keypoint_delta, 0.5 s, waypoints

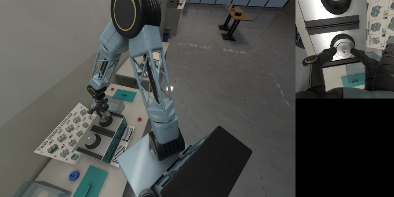R -356 714 395, -16 97 -15, -89 -7 46, 41, tips 0 -36 176, 30 121 161, 0 28 178, -30 120 161. Base. Camera 993, 0 78 63, 100 0 0

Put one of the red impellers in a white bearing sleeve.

R540471514498501507510503503t500506500i500504497m500500500r500504497 B500500500
